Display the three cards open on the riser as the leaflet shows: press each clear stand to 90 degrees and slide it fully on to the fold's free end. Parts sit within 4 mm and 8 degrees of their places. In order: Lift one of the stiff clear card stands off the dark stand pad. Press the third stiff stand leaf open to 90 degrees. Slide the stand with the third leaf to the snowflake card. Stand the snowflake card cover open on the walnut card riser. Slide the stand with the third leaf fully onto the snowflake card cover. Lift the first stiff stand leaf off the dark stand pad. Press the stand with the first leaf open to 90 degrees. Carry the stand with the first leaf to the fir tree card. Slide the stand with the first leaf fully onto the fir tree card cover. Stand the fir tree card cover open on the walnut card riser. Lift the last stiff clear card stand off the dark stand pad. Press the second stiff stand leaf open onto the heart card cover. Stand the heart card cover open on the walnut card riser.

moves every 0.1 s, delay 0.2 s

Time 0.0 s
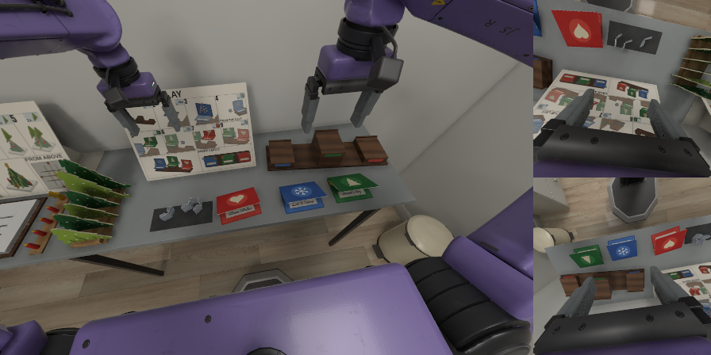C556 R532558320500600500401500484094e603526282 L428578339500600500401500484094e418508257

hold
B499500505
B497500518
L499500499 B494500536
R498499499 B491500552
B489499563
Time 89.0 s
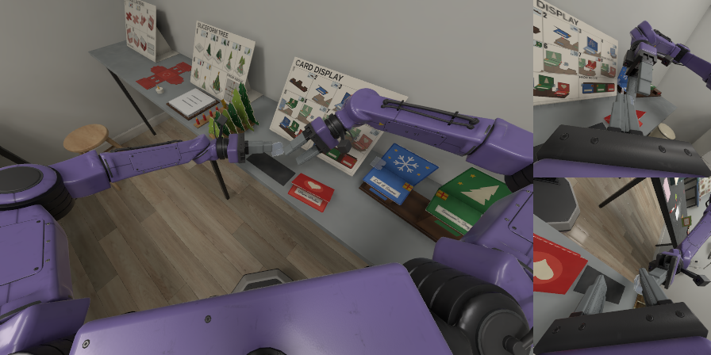C556 R519604338430569483431428489058e616555288 L504601347600504508509478403000e396567285

R502512487519488469500 L502493511503497506500
R503511487519488470500e473467510 L502492512503496507500
R503510488518488470500e469466510 L503492514503496508500
R503509488518487470500e464465510 L503492514503495508500
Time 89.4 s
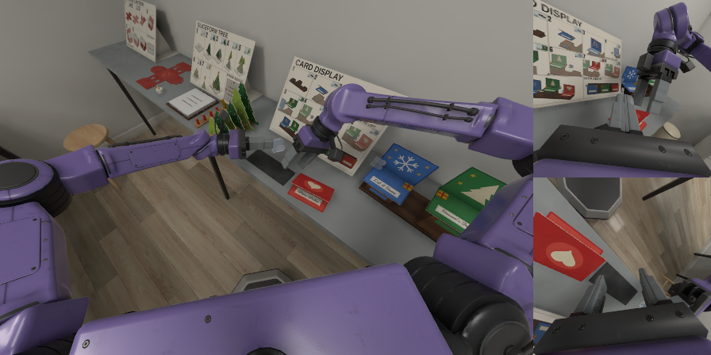C556 R520609333460591492415460466058e610545291 L505599350599509511513481403000e397564286

R503509488518487470500e457463509 L504491514504495508500
R502508488519487470500e451462507 L502491514503495508500
R502507488519487470500e445463505 L502491513503496507500
R502506488519487470500e438464503 L502493512503497506500
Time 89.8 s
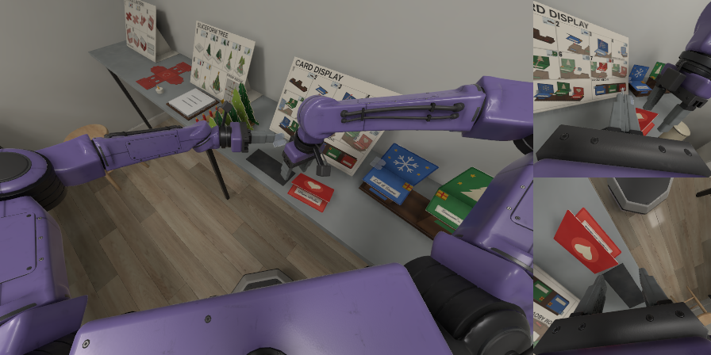C556 R520612329493599508414498449058e599534294 L506597354597517516519486403000e399559286

R502505489518488470500e432467500 L502494511503497506500
R501504490518488470500e427471497 L502494509502497505500
R501504490518488470500e422477493 L502494508502497505500
R501505491518488471500e422484490 L501496507502497504500
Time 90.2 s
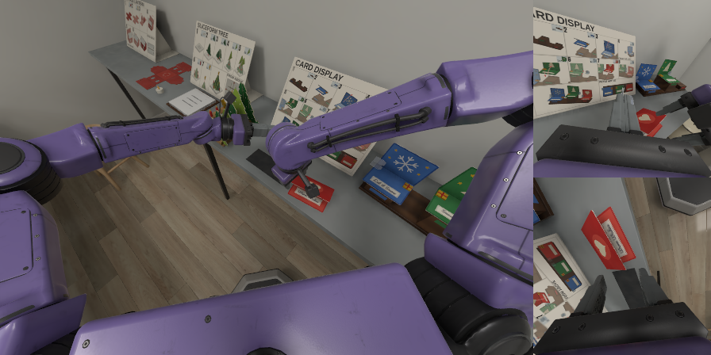C556 R521615325523592530428537441058e580522296 L506594358595523521523491403000e402554287

R503506493517488473500e425492488 L501496506502498504500
R505508498513490478500 L501497505501498503500
R508511505508494486500 L502497504501499503500
R509511507504497493500 L501498503
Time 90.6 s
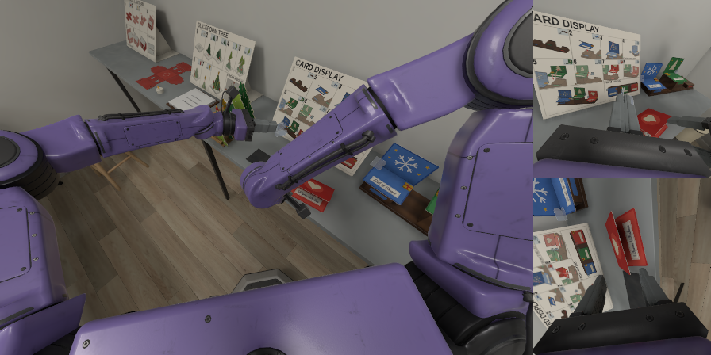C556 R522616322546572552454569444058e555516293 L507593361593527524527494404000e404550287

R507508506
hold
L500500500
hold
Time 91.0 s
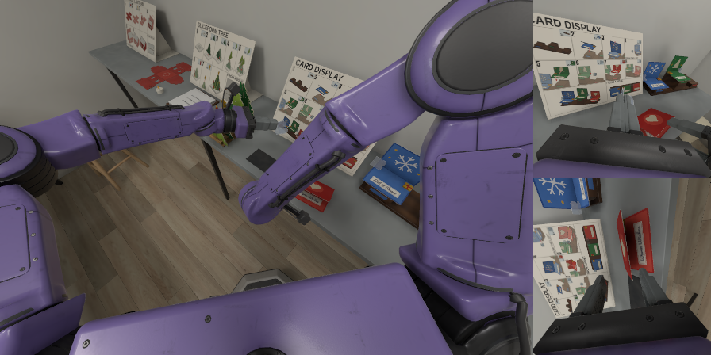C556 R524619324551562560466578448058e545517292 L507592362592530525528495404000e406548287

hold
hold
R504506506
R508512511
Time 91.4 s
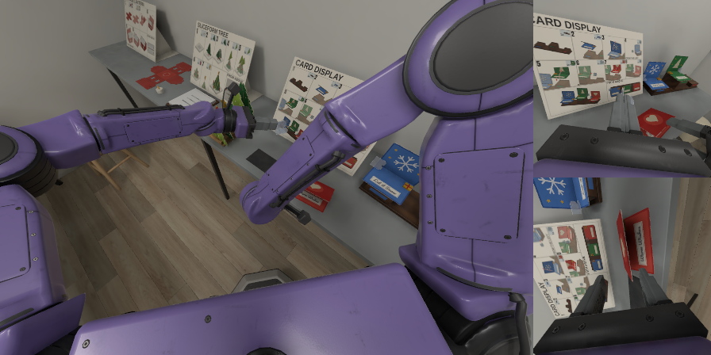C556 R524620324551562560466578448058e545517293 L507592362592530525528495404000e406548287

R511517516
R512518516e504513514
R511516515e505512513
R510513512e505510511
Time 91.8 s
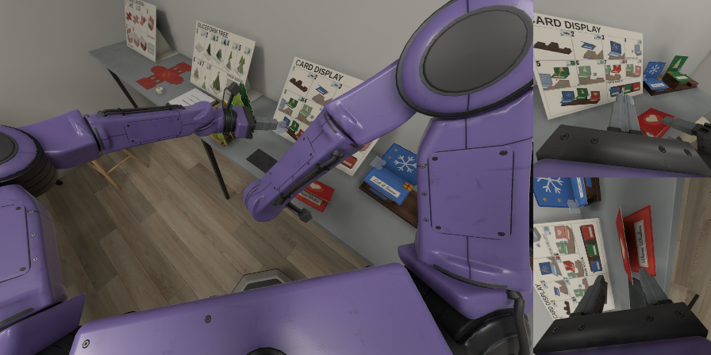C556 R526622327551562560466578448058e545519295 L507592362592530525528495404000e406548287

R507508508
hold
hold
R501500500500501500460
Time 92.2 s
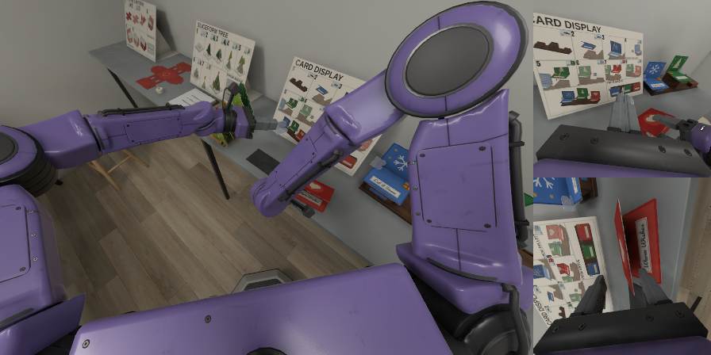C556 R529627331551562560466578448058e547522299 L507592362592530525528495404000e406548287

R500500500500501500460
R500500500500500500460
hold
hold
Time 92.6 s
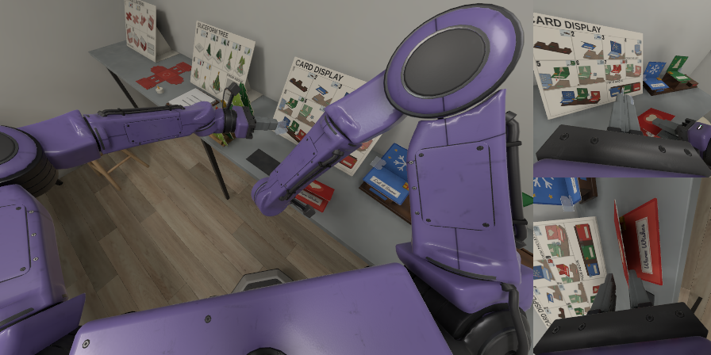C556 R530628331551562559466578448018e547523299 L507592362592530525528495404000e406548287

hold
R501490501499500502500
R501478501497500503500
R502463503495500504500e541480486
